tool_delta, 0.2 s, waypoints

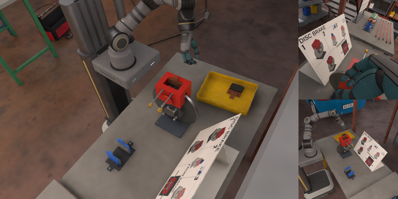R 108 642 708, 43 89 -11, -58 18 -80, 15, tips 13 26 105, 18 53 106, 3 53 105. Base. Camera 993, -9 77 63, 99 12 0

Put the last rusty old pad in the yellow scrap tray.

R461572477481501495501t500500500i500500500m500501500 B500499500
